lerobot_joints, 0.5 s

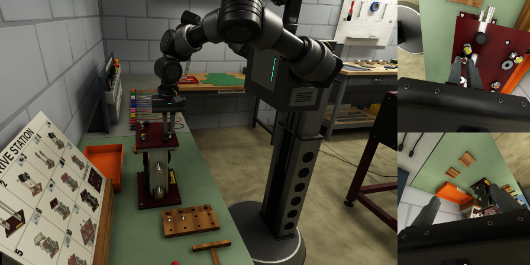R joints 119 70 -99 125 -70 19 95, 454 -333 1122, 25 40 -88, -85 53 0, 100. L joints 116 17 -125 93 -62 24 71, 564 176 1027, 0 0 -100, 100 -5 0, 12. Torso joints 764. Camera 667 950 1394, -24 -87 -43, -97 24 4
{"right_j1.pos": 119.2, "right_j2.pos": 70.2, "right_j3.pos": -99.0, "right_j4.pos": 125.2, "right_j5.pos": -70.2, "right_j6.pos": 18.7, "right_j7.pos": 94.6, "right_grip.pos": 91, "left_j1.pos": 116.1, "left_j2.pos": 16.5, "left_j3.pos": -125.5, "left_j4.pos": 92.9, "left_j5.pos": -61.5, "left_j6.pos": 23.8, "left_j7.pos": 71.3, "left_grip.pos": 11, "t1.pos": 764.3}

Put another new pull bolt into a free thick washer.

{"right_j1.pos": 119.2, "right_j2.pos": 70.3, "right_j3.pos": -99.0, "right_j4.pos": 125.2, "right_j5.pos": -70.2, "right_j6.pos": 18.7, "right_j7.pos": 94.6, "right_grip.pos": 91, "left_j1.pos": 117.7, "left_j2.pos": 16.5, "left_j3.pos": -127.9, "left_j4.pos": 95.0, "left_j5.pos": -58.7, "left_j6.pos": 24.2, "left_j7.pos": 13.5, "left_grip.pos": 20, "t1.pos": 764.4}
